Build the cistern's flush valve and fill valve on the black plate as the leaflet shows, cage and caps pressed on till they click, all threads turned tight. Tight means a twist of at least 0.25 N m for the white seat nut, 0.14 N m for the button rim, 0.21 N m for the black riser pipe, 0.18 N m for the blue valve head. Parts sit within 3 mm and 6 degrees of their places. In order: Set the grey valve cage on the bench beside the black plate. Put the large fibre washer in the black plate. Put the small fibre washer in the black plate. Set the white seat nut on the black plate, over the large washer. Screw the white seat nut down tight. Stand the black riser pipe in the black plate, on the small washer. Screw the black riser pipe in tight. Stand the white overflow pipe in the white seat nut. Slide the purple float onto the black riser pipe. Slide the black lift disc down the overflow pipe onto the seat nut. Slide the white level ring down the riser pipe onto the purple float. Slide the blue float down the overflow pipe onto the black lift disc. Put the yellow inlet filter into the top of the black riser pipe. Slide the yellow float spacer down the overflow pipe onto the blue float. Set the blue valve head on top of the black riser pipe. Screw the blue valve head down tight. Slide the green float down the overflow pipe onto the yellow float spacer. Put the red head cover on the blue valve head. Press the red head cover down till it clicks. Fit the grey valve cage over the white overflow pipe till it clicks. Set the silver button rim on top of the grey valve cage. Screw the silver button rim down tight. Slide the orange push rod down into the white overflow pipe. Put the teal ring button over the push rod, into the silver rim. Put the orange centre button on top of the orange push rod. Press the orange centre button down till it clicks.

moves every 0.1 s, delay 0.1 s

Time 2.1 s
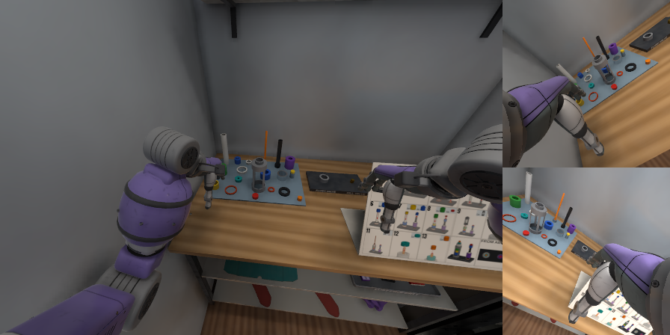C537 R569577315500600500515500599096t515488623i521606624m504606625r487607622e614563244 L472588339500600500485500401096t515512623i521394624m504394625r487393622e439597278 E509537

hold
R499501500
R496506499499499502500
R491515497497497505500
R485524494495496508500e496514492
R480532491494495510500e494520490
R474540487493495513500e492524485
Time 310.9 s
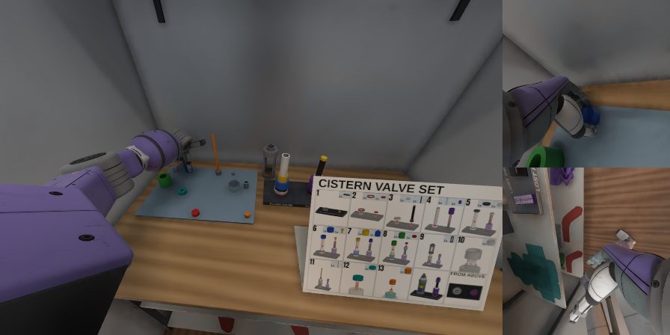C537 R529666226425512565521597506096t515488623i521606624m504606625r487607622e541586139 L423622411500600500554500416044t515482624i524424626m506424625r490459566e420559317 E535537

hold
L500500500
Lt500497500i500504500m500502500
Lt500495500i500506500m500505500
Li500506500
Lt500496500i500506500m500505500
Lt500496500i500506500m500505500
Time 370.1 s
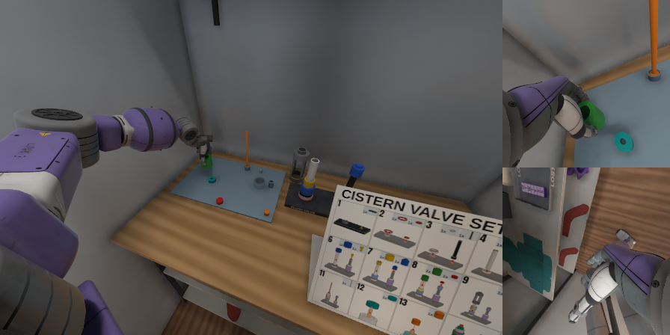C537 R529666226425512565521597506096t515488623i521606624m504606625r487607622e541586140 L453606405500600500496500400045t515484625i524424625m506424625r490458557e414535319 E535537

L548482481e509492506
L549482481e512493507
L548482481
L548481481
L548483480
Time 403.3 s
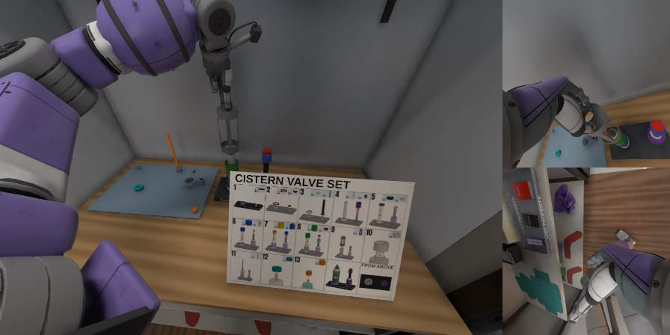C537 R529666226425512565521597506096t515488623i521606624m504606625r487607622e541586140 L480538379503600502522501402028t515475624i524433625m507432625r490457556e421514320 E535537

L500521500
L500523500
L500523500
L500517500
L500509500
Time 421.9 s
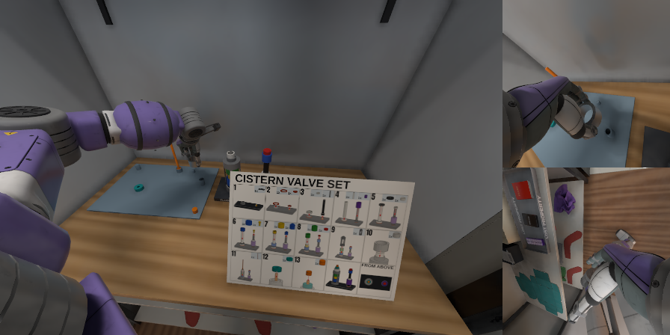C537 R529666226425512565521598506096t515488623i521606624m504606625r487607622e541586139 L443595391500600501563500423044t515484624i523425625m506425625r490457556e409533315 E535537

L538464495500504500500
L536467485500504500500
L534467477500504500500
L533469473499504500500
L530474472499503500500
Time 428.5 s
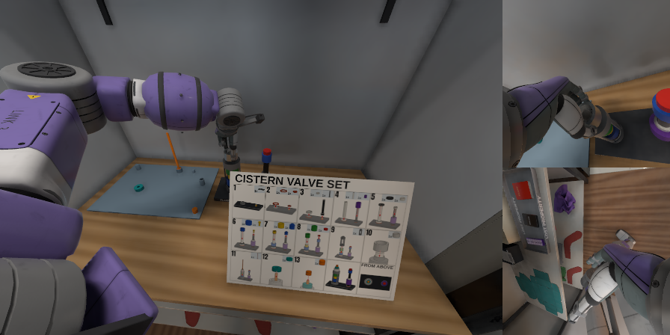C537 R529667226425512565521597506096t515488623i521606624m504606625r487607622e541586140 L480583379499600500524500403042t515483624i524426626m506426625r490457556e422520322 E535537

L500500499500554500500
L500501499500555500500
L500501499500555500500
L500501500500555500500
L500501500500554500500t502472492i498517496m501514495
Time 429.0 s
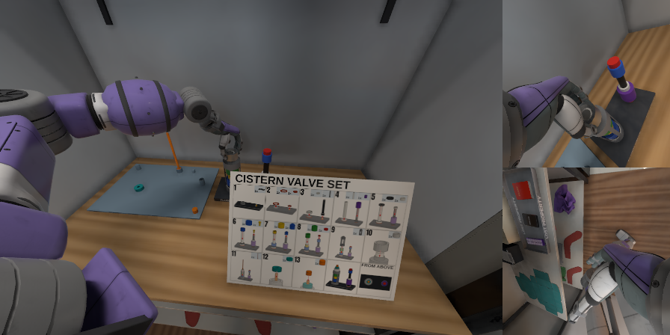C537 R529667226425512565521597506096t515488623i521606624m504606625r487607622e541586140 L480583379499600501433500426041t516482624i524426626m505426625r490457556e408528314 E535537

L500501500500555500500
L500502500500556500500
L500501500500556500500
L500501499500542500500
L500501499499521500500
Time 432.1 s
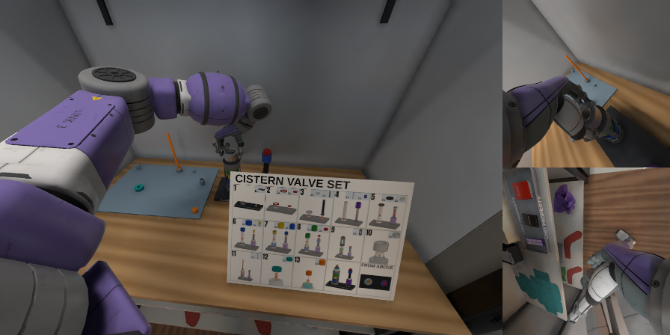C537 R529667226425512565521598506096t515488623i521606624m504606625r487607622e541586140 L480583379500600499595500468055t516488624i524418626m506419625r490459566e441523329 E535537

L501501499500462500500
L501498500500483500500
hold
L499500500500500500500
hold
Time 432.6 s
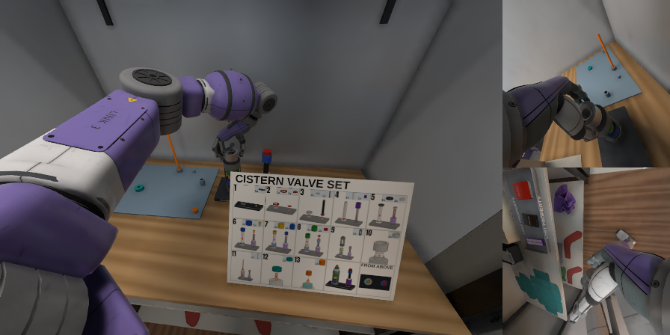C537 R529667226425512565521597506096t515488623i521606624m504606625r487607622e541586140 L480583379500600498599500512055t516488624i524418626m506419625r490459566e454524330 E535537

Lt499499500i500501500m500501500
Lt499495500i500505500m500505500
L500499501500501500500
L500499501500502500500t500495500i500505500m500505500e501496500
Lt500501500i500506500m500505500
L500499500500501500500i500506500m500505500
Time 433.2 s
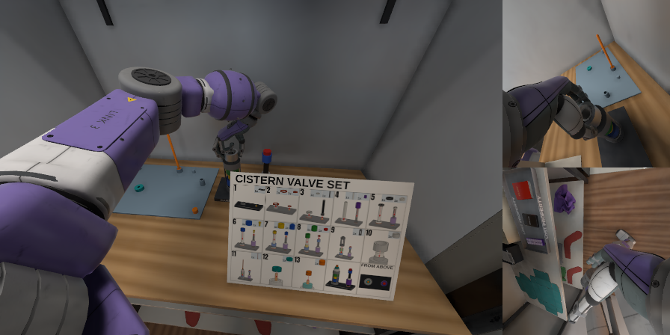C537 R529667226425512565521598506096t515488623i521606624m504606625r487607622e541586140 L480583379500600499599500510046t515485624i524424626m506424625r490459566e454522330 E535537

L500499500500501500500i500503500m500500499
L500500500500502500500t501491499i499504499m500503499
L501500500500503500500t502479497i498508498m500508497r500500497
L501500500500516500500t502470493i498514496m500514496
L500500501500536500500r500500497
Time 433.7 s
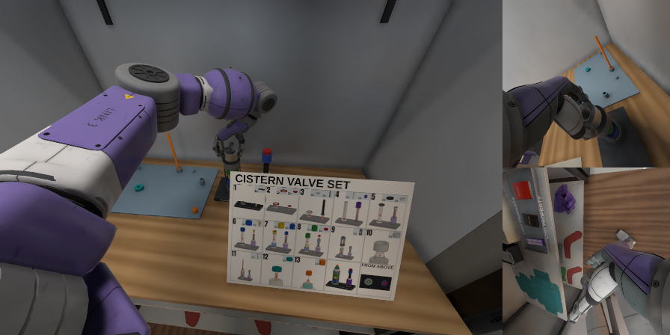C537 R529666226425512565521597506096t515488623i521606624m504606625r487607622e541586140 L480583379500600499600500507043t515484624i524426625m506425625r490459565e454522330 E535537

L500500501500549500500t502472493i499516496m499515496r500500497e461488494
L500500500500553500500
L500500500500553500500t502471493r500500497
L500500501500553500500i498515497r500499497
L500500501500552500500e453505483
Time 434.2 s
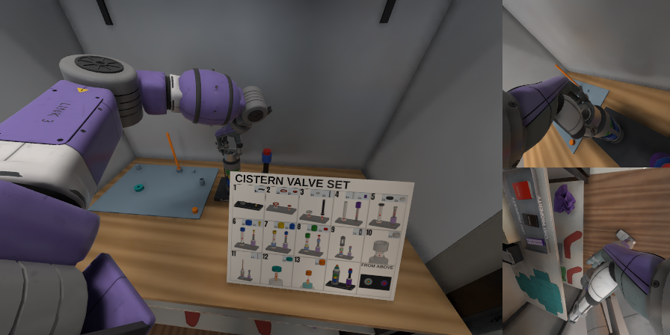C537 R529667226425512565521598506096t515488623i521606624m504606625r487607622e541586140 L480583379499600499574500433041t515483624i524427625m506426625r490459560e435519327 E535537

L500500500500552499500r500499497
L499500500500552499500
L499500500500552500500e463513479
L499500500500552500500r500499499
L499500501500549499500
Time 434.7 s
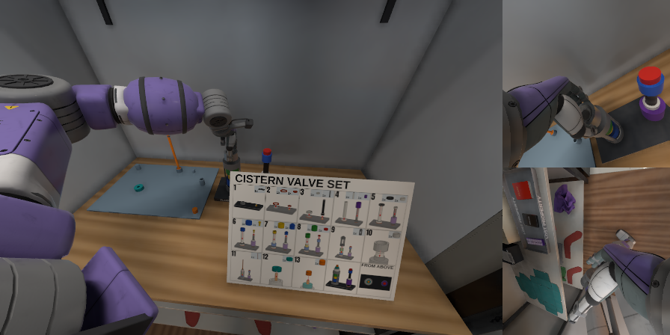C537 R529666226425512565521597506096t515488623i521606624m504606625r487607622e541586140 L480583379498600500490500401041t515483624i524427625m505426625r490458557e413524317 E535537

L499500501500546499500
L499500501500543499500
L499500501500543499500
L499500502499543500500t500471492
Re501500500 L499500502499544500500e518508514
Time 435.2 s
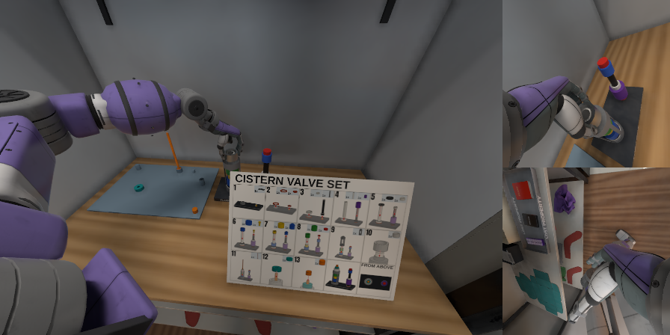C537 R529667226425512565521597506096t515488623i521606624m504606625r487607622e541586140 L480583379499600502420500440041t516483624i524427625m505426625r490457556e408528314 E535537

L499500501499546500500
L499500501499549499500
L500500501499541499500
L501500501499523499500
Lt498472493m500515495
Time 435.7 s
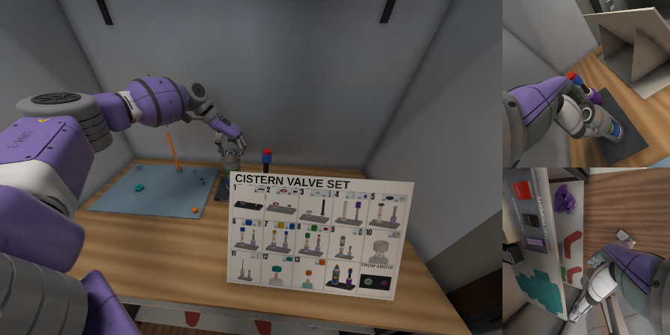C537 R529666226425512565521598506096t515488623i521606624m504606625r487607622e541586140 L480583379500600502401500516041t516483624i524427626m505426625r490457556e421531322 E535537

hold
hold
Lt499485498i499508499m500508498
L500500502499500500500t501500500i500499500m499500500
L500500502499501500500t501501500m500499500
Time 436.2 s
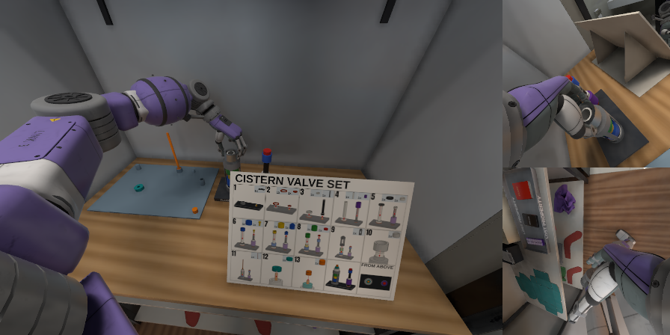C537 R529667226425512565521597506096t515488623i521606624m504606625r487607622e541586140 L480583379501600502403500522042t515484624i524427626m506426625r490457556e423531323 E535537

L500500502499498500500t500501500i500498500m500498500
L500500501499479500500t499502500i500499500m500498500
L500500501500459500500t499502500i500498500m500498500
L499500499500451500500t499505500i499493500m500495500r500501504
L500499499500453499500t499503500r500502506
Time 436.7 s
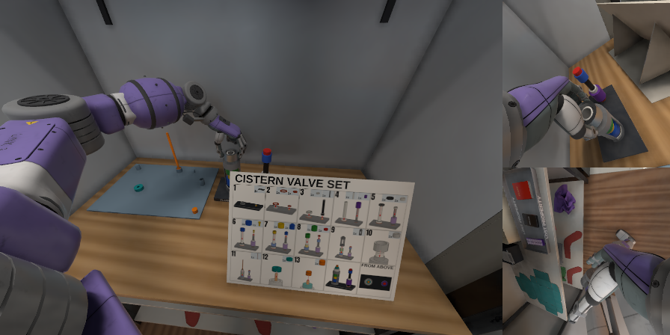C537 R529666226425512565521597506096t515488623i521606624m504606625r487607622e541586140 L480583380499600502401500487049t516486625i525423626m506423626r490457556e416531320 E535537

L501500500500454499500i499496500r500503507e480496487
L501500501500456499500t500499500r500501505
L501499500500455499500t500499500i500501500r500500504
L500500500500454500500
L500500501500453500500m501500500r500500502
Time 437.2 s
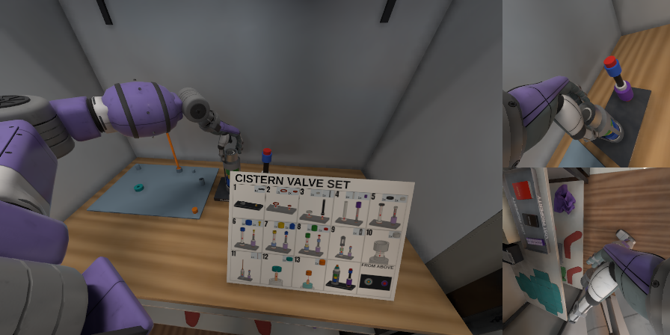C537 R529666226425512565521597506096t515488623i521606624m504606625r487607622e541586140 L480583379499600501441500419055t515488625i524418626m506419626r490460565e407530313 E535537

L500500502500450500500
L500500501500447500500e527490518
L500500501500446500500
L500499501500445500500
L500501500500445501500e547491521
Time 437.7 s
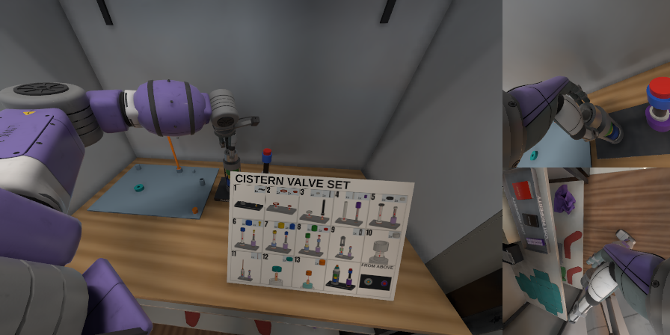C537 R529667226425512565521597506096t515488623i521606624m504606625r487607622e541586140 L480583380500600500528500404055t515488625i524418626m507419626r490460566e418527320 E535537

L499501499500445501500
L499500500499445501500
L500501499499445501500e548502512
L501501499499446501500e549495508
L500501499499447501500e546494504
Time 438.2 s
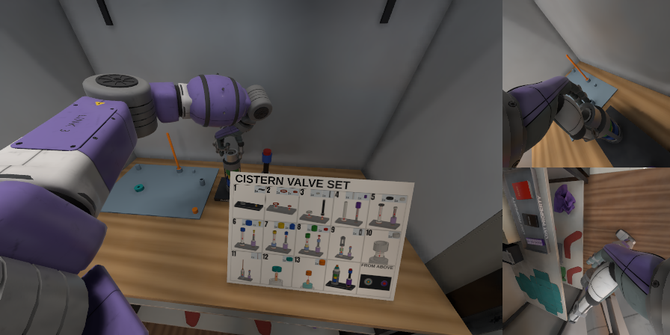C537 R529667226425512565521597506096t515488623i521606624m504606625r487607622e541586140 L480583379499600499595500469055t515488625i524418626m507419626r490460566e441525329 E535537

L500499500500463500500
hold
L500500499500497500500
L500500499500500500500
hold
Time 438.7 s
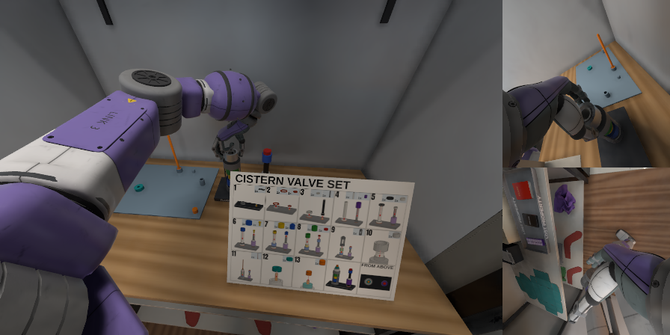C537 R529667226425512565521597506096t515488623i521606624m504606625r487607622e542586140 L480583379500600499599500512055t515488625i524418626m507419626r490460566e454524330 E535537

Lt500498500i500502500m500502500
L500500500500501500500t500495500i500505500m500505500
Lm500505500
L500500501500501500500t500496500i500506500m500505500
L500500501500502500500t500501500i500506500m500505500
Lt500501500i500507500m500501500
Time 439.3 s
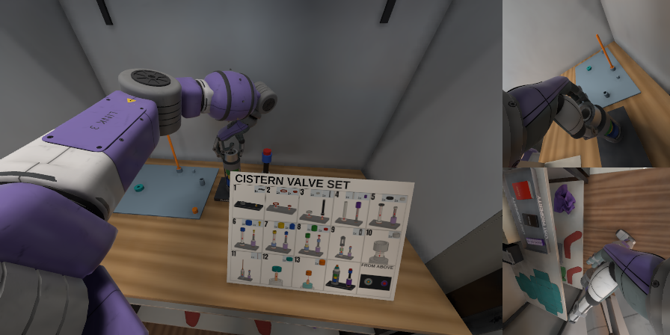C537 R529667226425512565521597506096t515488623i521606624m504606625r487607622e541586140 L480583379500600499599500510046t515485625i524424626m507424626r490460566e454524330 E535537

L500500500500502500500t500492499i500504499m500504499
Lt501479496i499508498m499508497r500500497
L501500500500503500500t502469493i498513497m499513496
L500500501500518500500i498514497r500500497
L500500501500538500500t502471492i499517496m500515495r500500497e471491496
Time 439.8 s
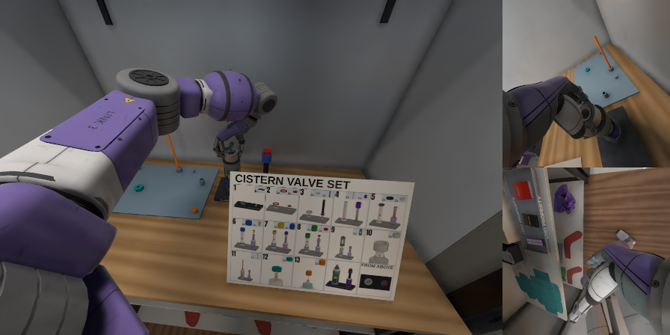C537 R529667226425512565521598506096t515488623i521606624m504606625r487607622e541586140 L480583379500600499600501505042t515482624i523425626m506425625r490460563e453524330 E535537

L500500500500550500500i499517496
L500500500500553500500t503471492r500500497e456492491
L500500501500553500500r500499497
L500500501500552499500
L500500501500554499500m500514496r500499497e452504481
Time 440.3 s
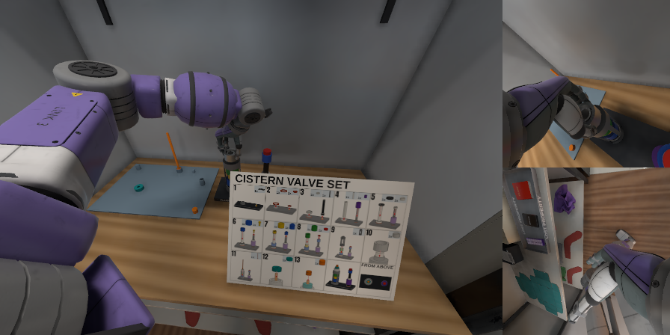C537 R529667226425512565521598506096t515488623i521606624m504606625r487607622e541586140 L480583379498600499567501426042t514483624i524426625m506426625r490459559e435520327 E535537

L500500501500554500500
L500500500500554500500
L500500500500553500500i498515497r500499499
L500500500500551499500
L500500500500548499500
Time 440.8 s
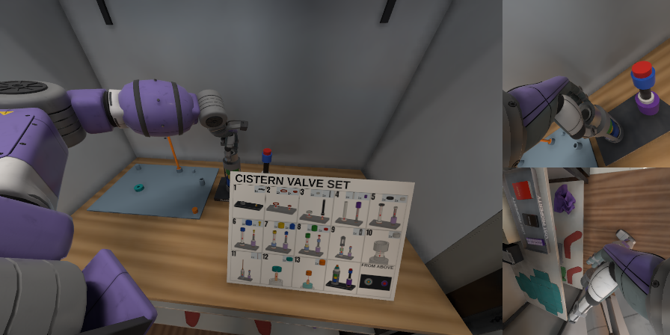C537 R529666226425512565521597506096t515488623i521606624m504606625r487607622e541586140 L480584379498600500477500403042t515483624i524426626m506426625r490458556e413525317 E535537

L500500501500545499500e490504494
L500500501500544500500
L500500501500544500500
L500500500500543500500
L500500500500545500500e519506514
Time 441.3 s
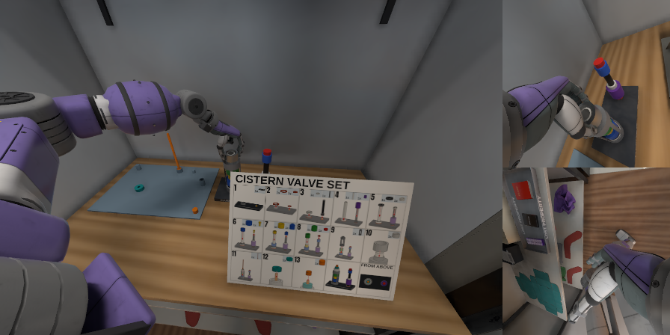C537 R529667226425512565521598506096t515488623i521606624m504606625r487607622e541586140 L481584379500600501415500448042t516483624i524426626m506426625r490457556e408529314 E535537

L500500500500547500500
L500500500500550500500
L501500500500540500500
L501500500499520500500
hold
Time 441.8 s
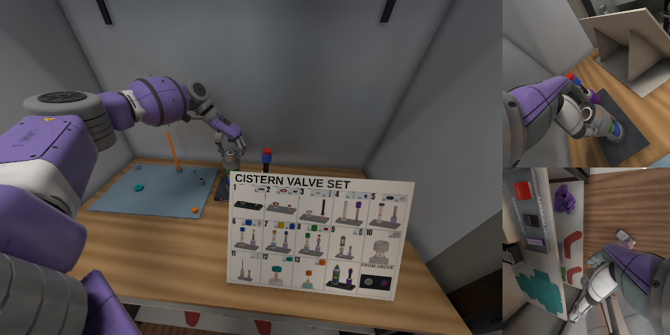C537 R529666226425512565521597506096t515488623i521606624m504606625r487607622e541586139 L480583379501600502402501520042t517483624i524426626m506427625r490457556e421530322 E535537

hold
Lt500472493m500513496
L500500500500501500500t500486498i499508499m500506499
Lt500501500i500499500m500500501
L500500500500502501500m500499500
L500500500500498501500t500501500i500498500m500498500
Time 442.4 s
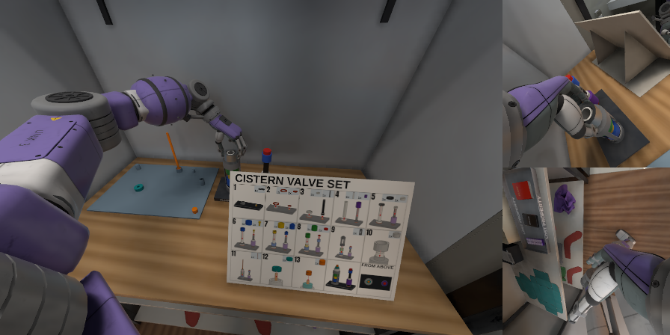C537 R529666226425512565521597506096t515488623i521606624m504606625r487607622e541586140 L480583379501600501403501522043t517484624i524425626m506426626r490457556e423531323 E535537

L500500500500480500500t500501500i500498500m500498499
L499500500500460500500t500502500i500497500m500497500
L499500500500452500500t499505500i500494500m500494500r500501504
L500500500500453499500t499503500m500495500r500501505e473495483
L501500500500455499500r500501505
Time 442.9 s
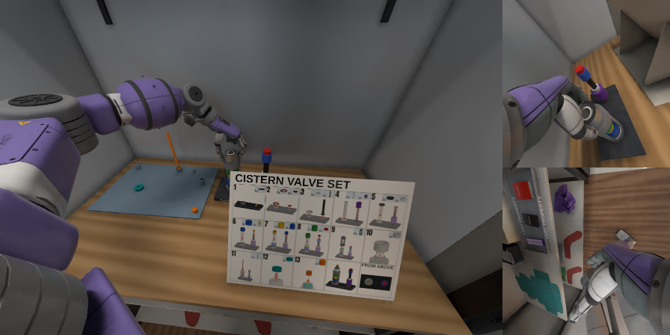C537 R529666226425512565521597506096t515488623i521606624m504606625r487607622e542586140 L480584379499600501405499470053t517488624i524420626m506420626r490458558e411530316 E535537

L501499500500456499500t499499500i500500499r500501505
L500500500500457500500r500501505
L500499500500456500500
L500500501500454500500
L500500501500451500500
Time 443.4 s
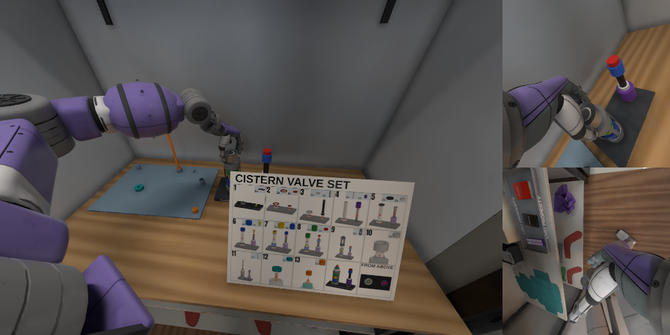C537 R529667226425512565521597506096t515488623i521606624m504606625r487607622e542586140 L480584379499600500446500416055t516488624i524419625m506418626r490460565e408529314 E535537

L500500501501448500500
L500500501501447500500e533489520
L500500501500447500500
L500500501500446500500
L499501500499447501500e546494518
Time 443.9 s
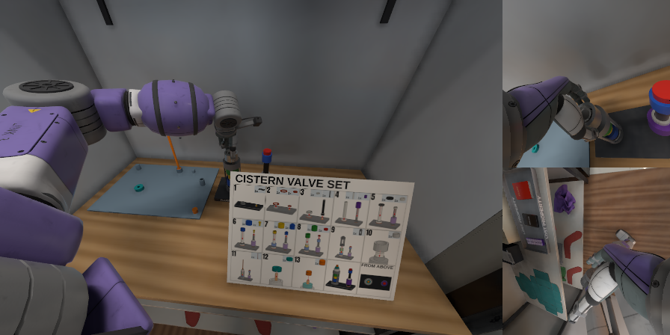C537 R529667226425512565521597506096t515488623i521606624m504606625r487607622e542586140 L480584380500600500534500406055t515488624i524419625m506418626r490460566e421525322 E535537

L499501499499447501500
L500500499499447501500
L500501499499446501500e548501510
L500501499499448500500e546497507
L501499499500466500500
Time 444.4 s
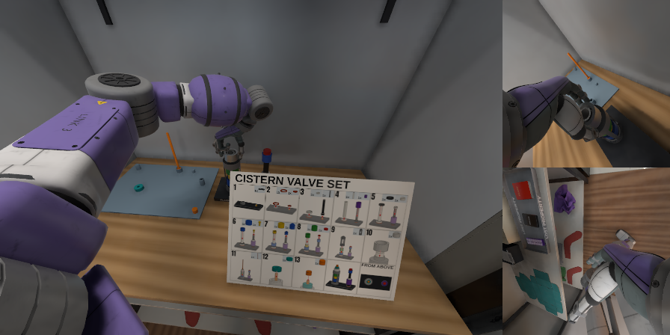C537 R529666226425512565521597506096t515488623i521606624m504606625r487607622e541586140 L480584379500600499596500472055t515488624i524419625m506418626r490460566e444525330 E535537

L500499500500486500500
hold
L500500500500500500500
hold
hold
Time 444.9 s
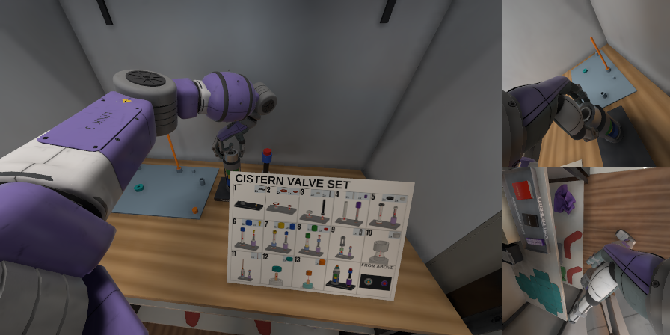C537 R529667226425512565521597506096t515488623i521606624m504606625r487607622e542586140 L480583379500600499600500503055t515488624i524419625m506418626r490460566e452524330 E535537

L499500500500501500500t500498500i500502500m500503500
Lt500495500i500505500m500505500
L499500500500501500500m500505500
L500501500500502500500t499495500i500505501m500505500
Lt499501500i500504501m500505500
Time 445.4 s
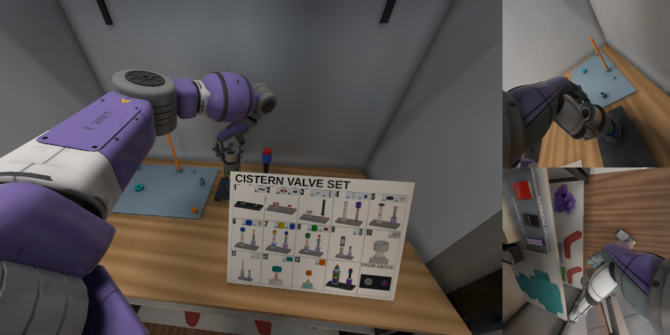C537 R529667226425512565521597506096t515488623i521606624m504606625r487607622e541586140 L480584379500600499600500502048t516485625i524423625m506423626r490460566e452524330 E535537

L500500500500501500500i500505500m500506500
L500500500500502500500i500507500m500500499
L500500500500505500500t500488499i499505499m500504499r500500499
L501500500500522500500t501476496i499509498m500509497r500500497e485493498
L501500500500540500500t502468492i498513496m499514496
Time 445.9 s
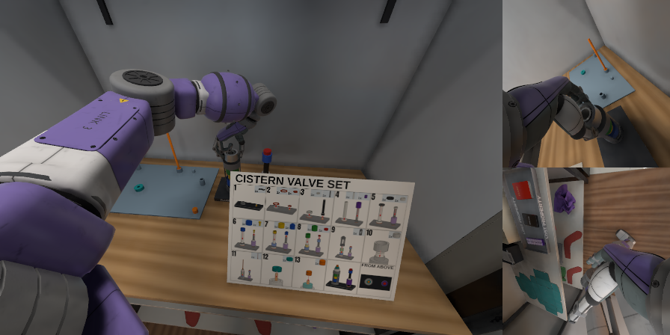C537 R529667226425512565521597506096t515488623i521606624m504606625r487607622e542586140 L480584379500600499600500497045t515486625i524427626m506426625r490460566e451524330 E535537

L500500500500550500500i498515496r500500497
L499500500500552500500i498517496m499516495r500500497e456494490
L499500500500551500500
L499500500500551500500t502470492r500500497
L499500500500551500500
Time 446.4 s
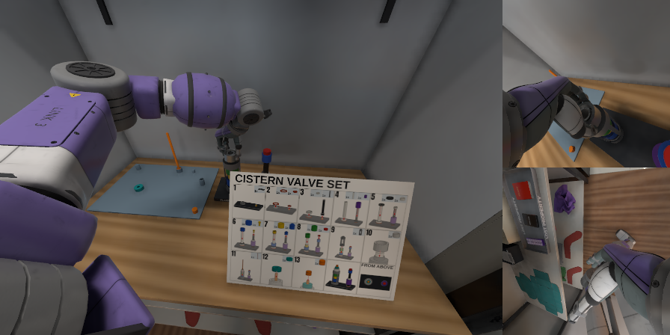C537 R529667226425512565521597506096t515488623i521606624m504606625r487607622e541586140 L480584379499600499565500424041t516483624i524427625m506426625r490459561e432521326 E535537

L499500500500551499500i498516496r500499497e457510481
L499500500500552499500
L499500500500552499500
L499500500500548500500t500470492r500499498
L499500500500546499500
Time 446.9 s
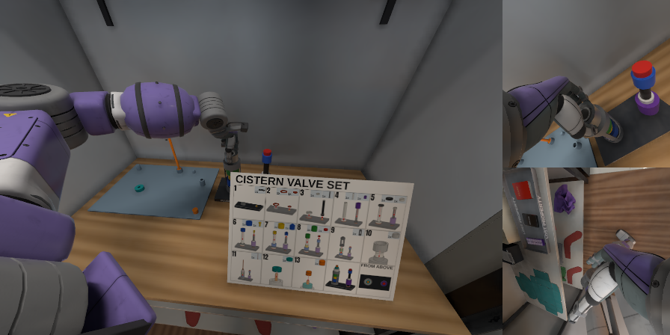C537 R529667226425512565521598506096t515488623i521606624m504606625r487607622e541587140 L481585379498600500479500402041t516483624i524427625m506426625r490459557e411527316 E535537

L499500500500545499500
L499500501500543499500
L499500501500541500500
L499500501500542500500
L499500501499543500500
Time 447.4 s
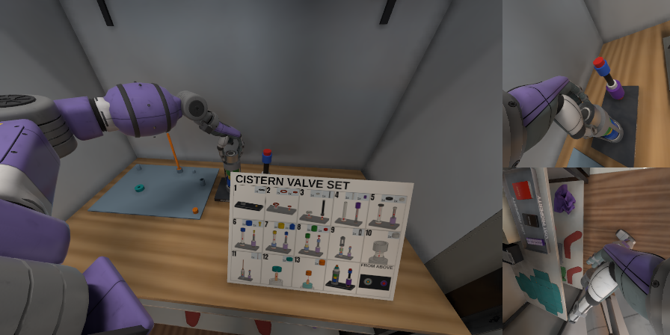C537 R529667226425512565521597506096t515488623i521606624m504606625r487607622e541587140 L481585379499600501416500446041t515483624i524427625m505426625r490458556e408530315 E535537

L499500501499547499500
L499500501499548499500
L500500501500534499500
L500500501500515500500
hold
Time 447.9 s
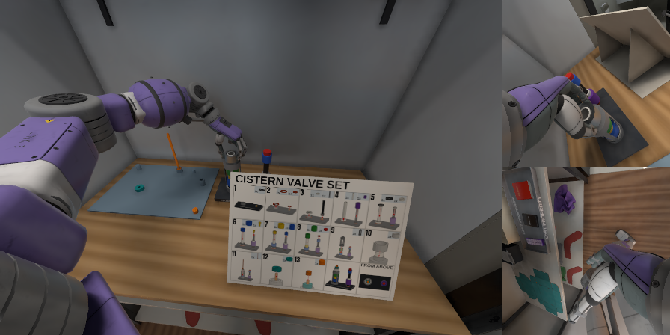C537 R529667226425512565521598506096t515488623i521606624m504606625r487607622e541587140 L480585379501600502402500519041t516483624i524427625m506426625r490458556e421531323 E535537

L500499501499500500500
Lt500473494i498515497m501514496r500499500
Lt500476494i498513497m500512496
L500500501t500490499i499505499m500505499
L500500501500501500500t500501500i500499500m499500500r500501500
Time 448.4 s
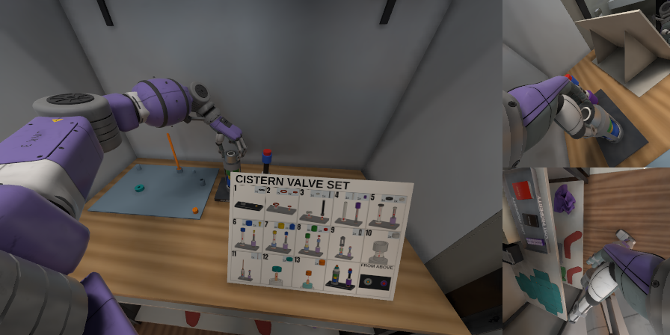C537 R529667226425512565521597506096t515488623i521606624m504606625r487607622e542587140 L481585379501600501402500522042t515483624i524427626m506426625r490457556e423531323 E535537

Li500499500m499499500
Lt500501500i500498500m500498500
L500500501500484500500t500502500i500498500m500498500e486495494
L500500501500463500500t499504500i500495500m500496500r500500501
L499500499500452500500t499505500i500494500m500495500r500501505
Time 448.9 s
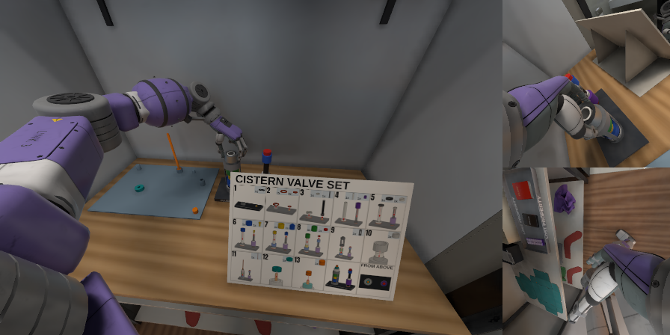C537 R529667226425512565521598506096t515488623i521606624m504606625r487607622e541586140 L481584379500600501401500515047t516486625i524424626m506424626r490458556e421530322 E535537

L499498499500454499500t499502500r500502507
L501500500500457499500r500502506
L501500501500457499500t500499500m501499500r500501505
L500500500500457500500t500499500r500500504
L500499500500457500500e500495501
